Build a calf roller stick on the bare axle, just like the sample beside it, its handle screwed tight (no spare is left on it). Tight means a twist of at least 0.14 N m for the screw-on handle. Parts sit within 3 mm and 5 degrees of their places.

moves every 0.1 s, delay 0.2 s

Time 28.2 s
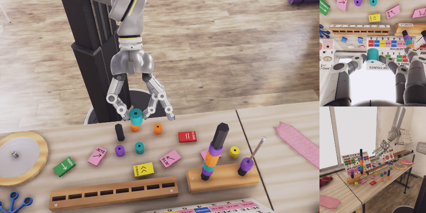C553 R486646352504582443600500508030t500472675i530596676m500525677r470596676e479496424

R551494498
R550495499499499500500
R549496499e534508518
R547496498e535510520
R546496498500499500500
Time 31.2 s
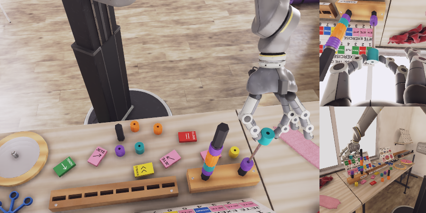C553 R571647336507582443599500512030t500472675i530596676m500525677r470596676e545533454

R501527500
R500532500
R500536500
R499538500
R500536501
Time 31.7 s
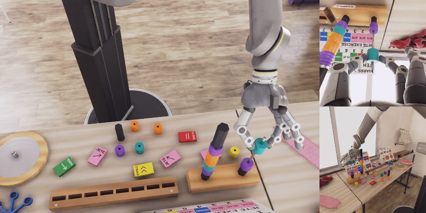C553 R571662336507582443599500512030t500472675i530596676m500525677r470596676e547540449

R500532501
R500525501
R499520500
R501514500
R500508500
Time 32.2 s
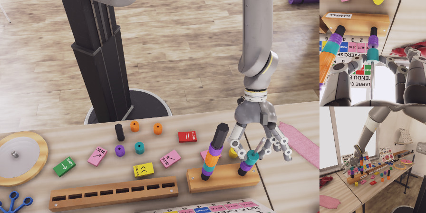C553 R571679336507582443599500512030t500472675i530596676m500525677r470596676e549550442

R500503500
hold
hold
R500500501t500507498m500490498
Rt500502499m500497499
R500500502t500499500m500501500
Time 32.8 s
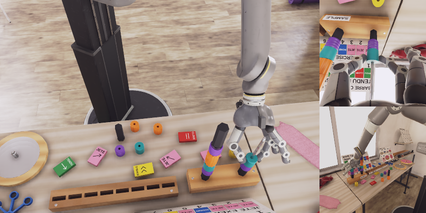C553 R571683336507582443599500512030t500472675i530596676m500525677r470596676e549553440

R499500503t500498500m500502500
R498498511t500497500m500503500
R496496521t500495500m500504500
R490497532500499500500t500490500i500514493m500510500r500514493
R481500537500498501500t500491500i500517491r500517491e488470498
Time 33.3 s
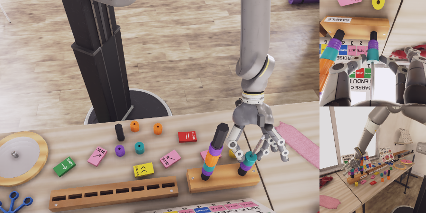C553 R571682339507582443599500512035t500470675i530596676m500528678r470596676e549551441

R469505533500496501500i500519488r500519488e478469478
R460510528500494500500i500514490r500514490e469473460
R456512525501493500500i500512491m500501500r500512491e467481456
R455513523501492500500i500508494r500508493e469490459
R454514523500492500500e472498461
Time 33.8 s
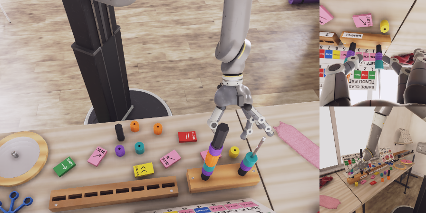C553 R557684357510582443598500518054t500460675i530616664m500538678r470616664e539536433

R454514523500492500500i500502498e476503466
R453514523501492500500
R453514523501492500500
R453514523500492499500
R452514523500492499500e481522469
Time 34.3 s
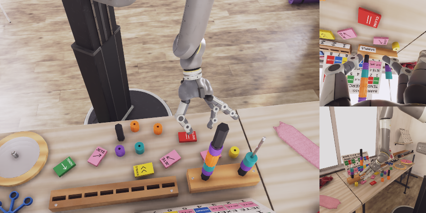C553 R532691370518582446594501533055t500460675i530624657m500538678r470624657e525536414

R452514523500493500500e479526469
R454514522500493500500e478529470
R460513520500493500500e478529473
R466510517500494500500e481526479
R474507513500496500500
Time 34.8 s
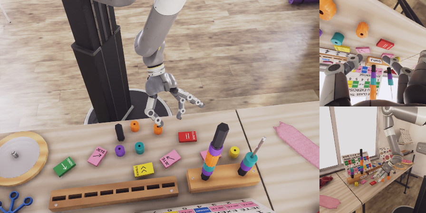C553 R506698383526582449589500546055t500460675i530625657m500538678r470624657e514549398

R483505509500497500500
R491503504
hold
hold
R503508494
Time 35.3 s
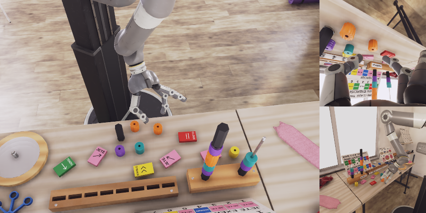C553 R494702390530582451585500553055t500460675i530625657m500538678r470624657e507558390

R507517489
R508524488
R506526490
R503521495
R501515498
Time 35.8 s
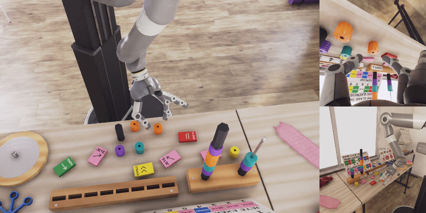C553 R496709386530582451585500553055t500460675i530625657m500538678r470624657e508564390

R500508500
hold
hold
Rt500504500m500496500
Rt500511500m500488500
Rt500511500
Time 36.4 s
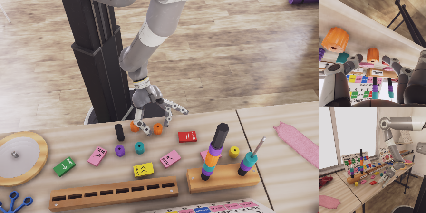C553 R497716385530582451585500553055t500460675i530625657m500538678r470624657e509570390

Rt500511500m500488500
Rt500504500m500499500
Rt500502499i500498502m500495498r500499502
Rt500505498i500493506m500489496r500495504
Rt500508497m500485495r500493506
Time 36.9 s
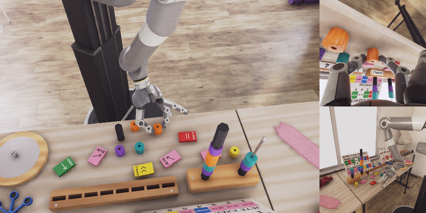C553 R497716385530582451585500553033t500471676i530625657m500527678r470624657e509570390

R500498500i500492506m500487496r500492506
R501488500t500509498i500492506r500492506
R502476499i500492506r500492506
R507466497i500492505r500492505e501459507
R513459494501502500500i500492505r500492505
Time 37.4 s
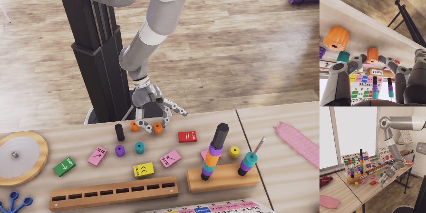C553 R497714384530582451585500553030t500471675i530615665m500525677r470615664e509568390

R523459489501504500500i500492505m500487496r500492505
R532461485500506500500i500492505r500492505
R537464483500507500500i500493504r500492504
R538466482500507500500i500496502r500493504
R538467481500507500500r500494503
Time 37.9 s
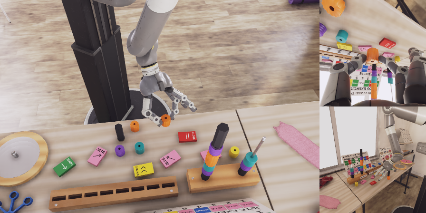C553 R507692380528582450588500548030t500471675i530603673m500525677r470603672e513541401

R539467480500507500500i500498501e506464536
R539467481500507501500e505469535
R538466481499507501500e507474536
R538466481499507500500e509479538
R538467482500506500500e512485539
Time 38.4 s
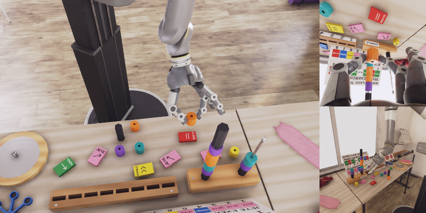C553 R528674369520582447593500536030t500471675i530598675m500525677r470595676e518519420

R539467482500506500500e517491541
R539467482500507500500e523498544
R538468482500507500500e528506546
R537469482499507501500e530514546
R537470478499507501500e531522542
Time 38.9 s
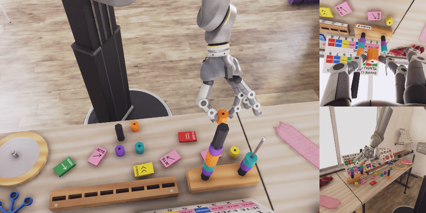C553 R549655358514582445597499524030t500471675i530597676m500525677r470595676e525512442

R535472475499507500500e530528531
R530480470e523526511
R519491468e512520490
R507500471e505514483
R501502479e502508485
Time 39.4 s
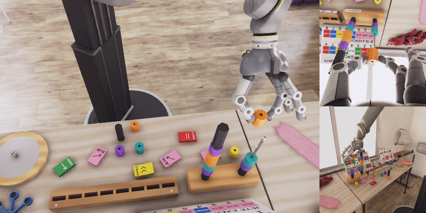C553 R569640345507582444599500513030t500471675i530597676m500525677r470595676e540523459

R500501491e500503491
R500500498e499500497
Re499499499
hold
R499500500500501500500
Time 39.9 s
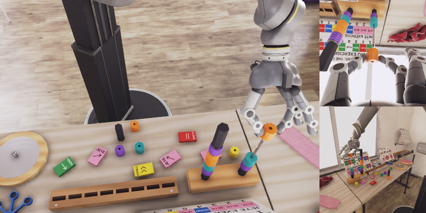C553 R571640336507582443599500513030t500471675i530597676m500525677r470595676e542527453

hold
hold
R500503500
R501506500
R501507500
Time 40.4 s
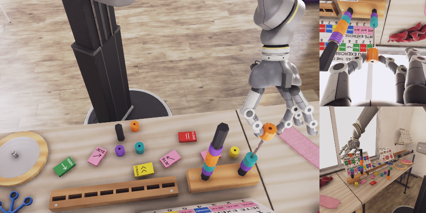C553 R571640336507582443599500512030t500471675i530597676m500525677r470595676e542527453

R500506500
R500506500
R500507500
R500510500t500509497i500499500m500488497
R500513500
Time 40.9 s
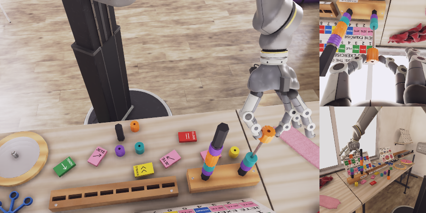C553 R571644336507582443599500512030t500471675i530597676m500525677r470595676e543529452

R500517500
R500521500i500498500
R500527500
R499532500
R500532501
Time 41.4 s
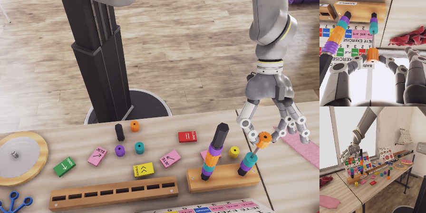C553 R571652336507582443599500512030t500472675i530596676m500526678r470595676e544534449

R500530500
R500526500
R500521501
R500513500
R500508501
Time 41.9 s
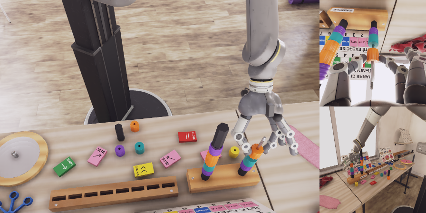C553 R571669336506582443599500511030t500472675i530594676m500526678r470595676e547544443

hold
R500501500
hold
hold
Rt500506498m500490497
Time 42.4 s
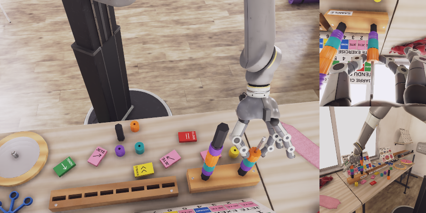C553 R571673336507582443599500512030t500472675i530594676m500526678r470595676e547546442

R499500501t500502499m500497499
Rt500499500m500501500
R500499503t500498500m500502500
R499498511t500497500m500503500
R497497520t500496500m500504500
R490497530t500491500i500514493m500510500r500514492
